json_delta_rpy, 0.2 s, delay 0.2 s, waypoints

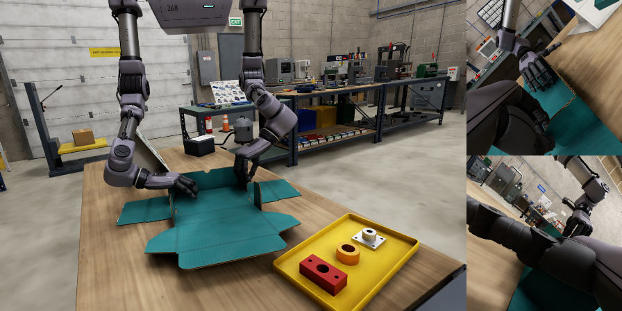R 293 -85 -1, 0 45 -89, -11 89 45, 59, tips 123 11 37, 24 86 125, 5 84 124, -14 85 122, -36 86 110. L 302 123 55, 10 -12 -99, -11 99 -13, 6, tips 15 -38 124, 21 -59 125, 5 -58 126, -11 -52 121, -29 -52 109. Base. Camera 1075 19 378, -95 8 -30, 11 99 -7

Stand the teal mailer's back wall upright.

{"right": {"position": {"x": -5.2, "y": 0.4, "z": -8.2}, "rotation": {"roll": 0.5, "pitch": -0.6, "yaw": -0.2}, "grip": 0.60, "thumb": {"thumb_x": 0.6, "thumb_y": 0.7, "thumb_z": 0.5}, "index": {"index_x": -0.1, "index_y": -0.1, "index_z": 0.0}, "middle": {"middle_x": 0.0, "middle_y": -2.8, "middle_z": 0.4}, "ring": {"ring_x": -0.2, "ring_y": 0.8, "ring_z": -0.2}, "little": {"little_x": 0.2, "little_y": 0.0, "little_z": 0.0}}, "left": {"position": {"x": 19.0, "y": 5.8, "z": 7.5}, "rotation": {"roll": -0.3, "pitch": 8.0, "yaw": -0.1}, "grip": 0.27, "thumb": {"thumb_x": 0.0, "thumb_y": 12.3, "thumb_z": 0.1}, "index": {"index_x": 1.0, "index_y": -11.6, "index_z": 0.0}, "middle": {"middle_x": 0.0, "middle_y": -10.8, "middle_z": -0.9}, "ring": {"ring_x": -1.0, "ring_y": -14.8, "ring_z": 0.5}, "little": {"little_x": -3.1, "little_y": -17.2, "little_z": 0.6}}, "base": {"forward": -0.5, "left": 0.2, "turn_left": 0.0}}
